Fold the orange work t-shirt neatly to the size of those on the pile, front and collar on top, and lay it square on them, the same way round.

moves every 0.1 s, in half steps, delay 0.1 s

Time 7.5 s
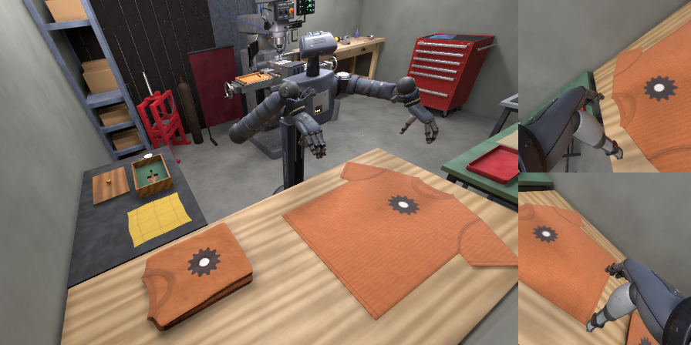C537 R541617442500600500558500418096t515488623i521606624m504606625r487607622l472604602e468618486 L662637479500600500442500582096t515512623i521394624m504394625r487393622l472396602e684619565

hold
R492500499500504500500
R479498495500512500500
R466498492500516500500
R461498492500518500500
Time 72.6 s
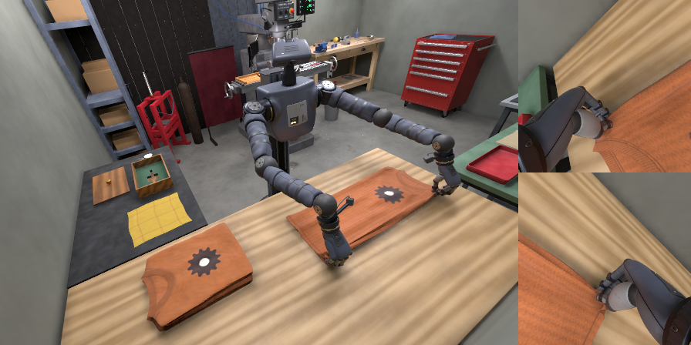C537 R552688371488597520548524415000t515537625i522552626m501551625r487547621l472549609e496638444 L681688443489597520453477585000t515463625i521448626m504447626r487453622l472451610e647636529

R500502500
hold
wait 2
Rt505538480i497479490m503491495r500502501l499503501 Lt505463481i498521490m501510495r500498500l500498500
Rt502517492i499499498m502503498r499513502l498512502 Lt502484492i500503497m500496498r500492500l498489501
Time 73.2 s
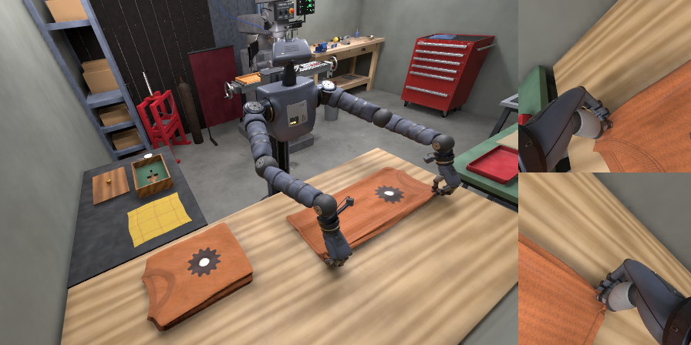C537 R552688371488597520548524415000t515537625i522552626m502551625r487548621l472549609e497638444 L681688443489597520453477585000t515462625i521448626m504447626r487452622l472450609e647636529

Rt500491499i499517500m501519501r499522501l499524501 Lt500510499i500483499m499481500r499476501l498477501
Rt500479500i499523499m501519500r500521500l501523499 Lt499522500i500478499m499478500r499476500l501475500
Rt499474501i499523498m502517499r502512499 Lt499527502i499478499m500482500r501484499
Rt499485500i500511499m501510499r501510499l502509499 Lt500515501i500489500m500492500r501491499l502492499
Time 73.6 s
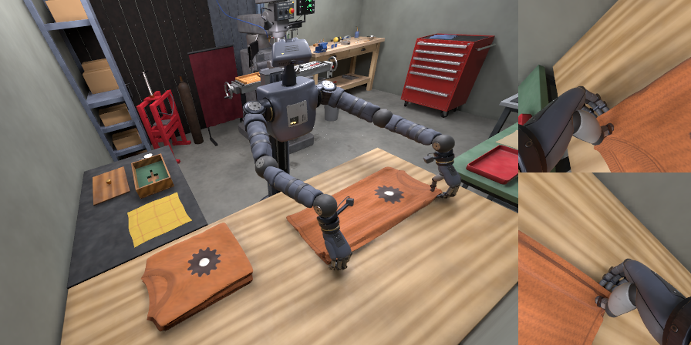C537 R552688371488597520548524415037t515521624i521574625m504572625r487571622l472575610e497638444 L681688443489597520453477585039t515480624i521426625m504425626r487428622l472424610e647636529

Rt500496500 Lt500504500i500497500m500498500l501497499
Rm500502501 Lt500499500r500497500
Ri500499501
hold
hold
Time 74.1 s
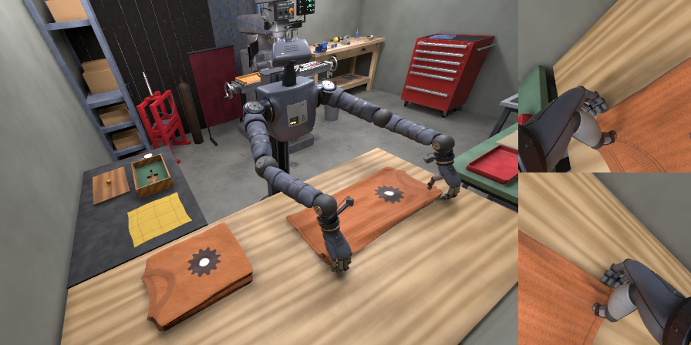C537 R552688371488597520548524415045t515517624i521577625m504577625r487577622l473579610e496638444 L681688443489597520453477585046t515483624i521423625m504423626r487423622l473421609e647636529

hold
R501498499 L501498499
R503498497499502499500 L503498497499500499500
R504498496497502497500 L502498496496500498500
R502498496495500497500 L502500496496500498500
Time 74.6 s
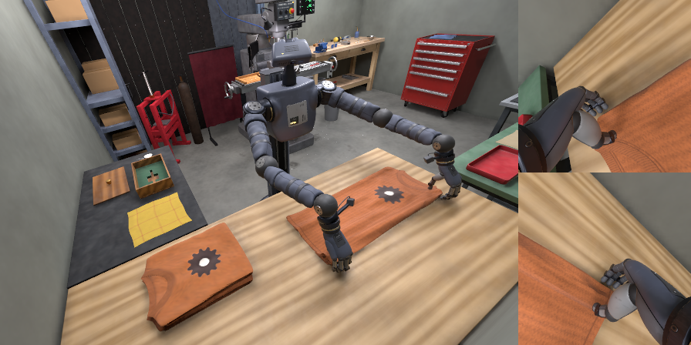C537 R552688370489597520547522415045t515517624i521577626m504577625r487577622l473579610e497638444 L681688442490598519453478585045t515483624i521423625m504423626r487423622l473421609e647636529

R502498496495500497500 L503498495495500497500
R503498495495500497500 L503498495495500497500
R503500495 L503498497496500498500
R502500496496500498500 L502500496496500498500
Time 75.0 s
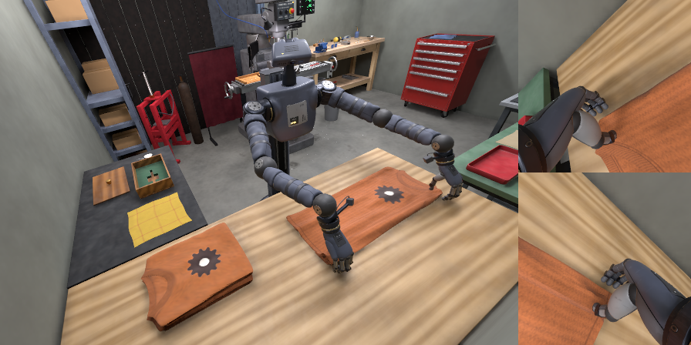C537 R553688369491598516548518414045t515517624i521577626m504577625r487577622l473579610e496639444 L682688441491598516452482586045t515483624i521423625m504423626r487423622l473421609e648636530

R502498496495500497500 L503498495496500498500
R502498496495500497500 L503498495496500498500
R502498496497500497500 L502498496497500497500
hold
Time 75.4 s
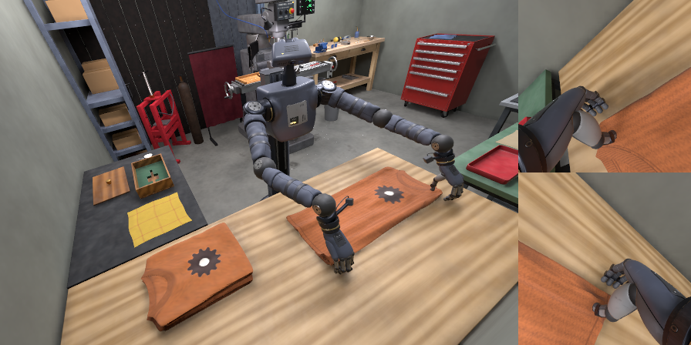C537 R554688368493599513548514414045t515517624i521577626m504577625r487577622l473579610e495640445 L682687440493599513452485586045t515483624i521423625m504423626r487423622l473421609e648637530

hold
hold
R500478500495500497500 L500478500495500497500
R500458500490500495500 L500458500490500495500
R499452501488500495500e469494495 L500450503488500495500e522492531
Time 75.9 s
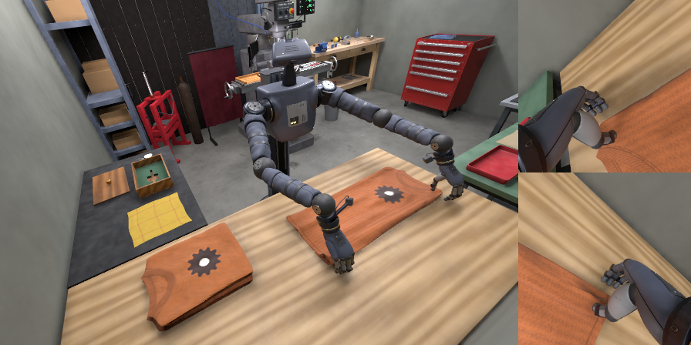C537 R554684367495599510549511413045t515517624i521577626m504577625r487577622l473579610e492640444 L683685440495599510452488587045t515483624i521423625m504423626r487423622l473421609e650637533

R497454503489500497500 L500452503488500495500e520490528
R495456507493500495500 L498456507492500497500
R494460511497500497500 L494460511496500498500
R492462512499500499500 L492460515
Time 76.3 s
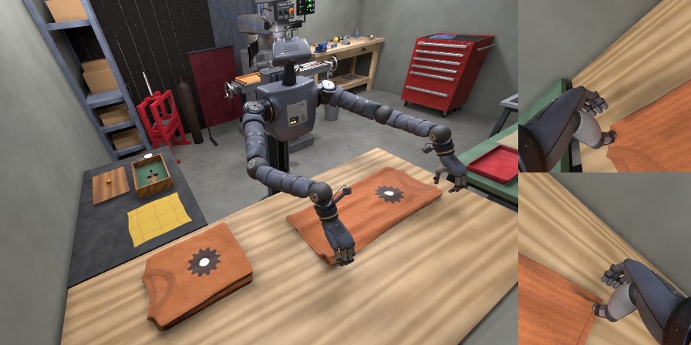C537 R553676368498600504549504413045t515517624i521577626m504577625r487577622l473579610e487639444 L683676440498600503451496587045t515483624i521423625m504423626r487423622l473421609e653635537

R492458515496500498500 L491460514499500499500
R491458514 L492460515496500498500
R491462514499500499500 L492460515496500498500
R492460515499500499500 L492460515
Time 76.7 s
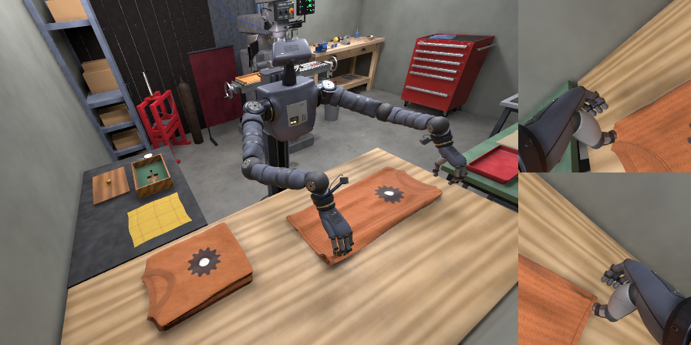C537 R551666371499600501549501413045t515517624i521577626m504577625r487577622l473579610e481637443 L681666444499600501451499587045t515483624i521423625m504423626r487423622l473421609e656633543

R492460515499500499500 L491460514499500499500
R487464522499500499500 L487464522
R483466529 L484468530
R483468532 L483468532
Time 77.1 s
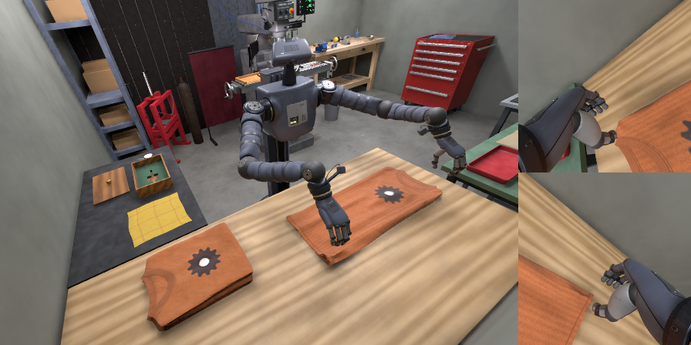C537 R550658375500600500549500413045t515517624i521577626m504577625r487577622l473579610e478636443 L679658447500600500451500587045t515483624i521423625m504423626r487423622l473421609e658632546

R483468532 L483468532
R483470532 L483470532
R483468532 L483470532e512486529
R483468532 L483468532
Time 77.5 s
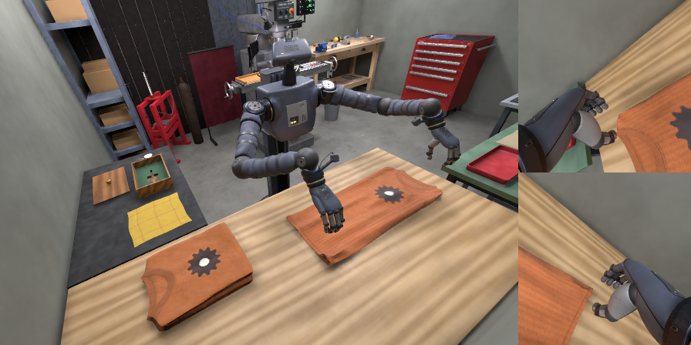C537 R546651382500600499549499413045t515517624i521577626m504577625r487577622l473579610e472636444 L675651454500600500451501587045t515483624i521423625m504423626r487423622l473421609e660630551

R483468532 L483466532
R483468532 L483468532
R483470529 L484470530
R490482519 L489482518
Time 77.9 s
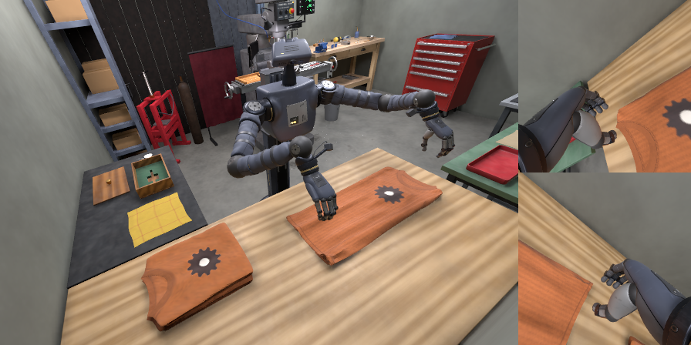C537 R542644389500600499549499413045t515517624i521577626m504577625r487577622l473579610e468634444 L671644461500600500451500587045t515483624i521423625m504423626r487423622l473421609e663627557

L497494505
hold
hold
hold
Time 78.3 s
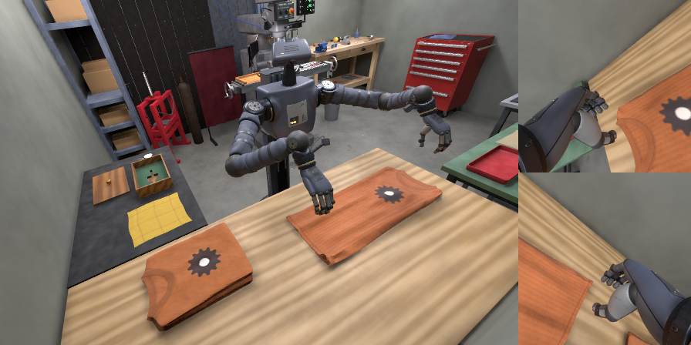C537 R541642391500600500549500413045t515517624i521577626m504577625r487577622l473579610e466634444 L670642463500600500451500587045t515483624i521423625m504423626r487423622l473421609e663627558

hold
R499498501
R500498500e496492498
R500498500
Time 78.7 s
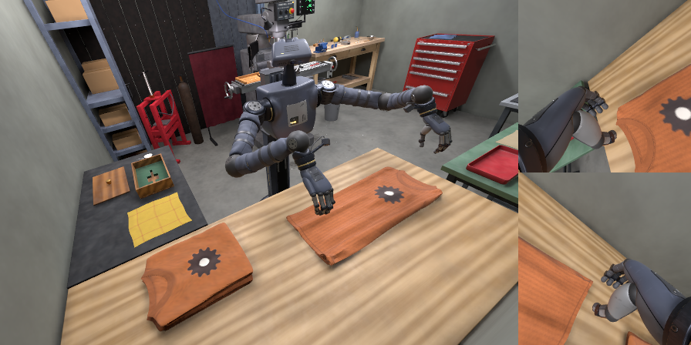C537 R540642391500600500549500413045t515517624i521577626m504577625r487577622l473579610e466634444 L670642463500600500451500587045t515483624i521423625m504423626r487423622l473421609e663627558

hold
hold
R500496500 L500496500
R500488500e500488500 L500488500e500486503
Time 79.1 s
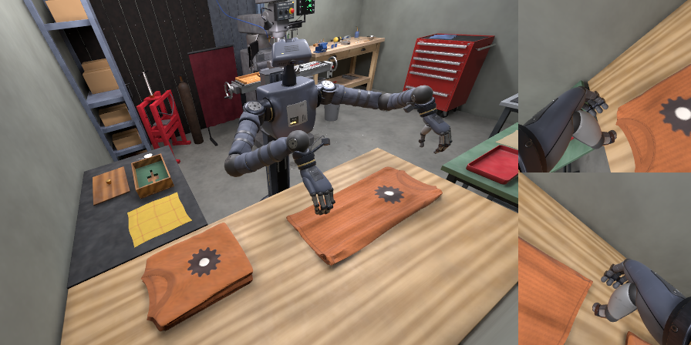C537 R540642391500600500549500413045t515517624i521577626m504577625r487577622l473579610e466633444 L670642463500600500451500587045t515483624i521423625m504423626r487423622l473421609e663627558

R500476500e500476500 L499476501e501474504
R500464503e501466499 L500464503e500466503
R499454501e503460497 L500454503e499462499
R500452500e504458499 L500452500e500458497
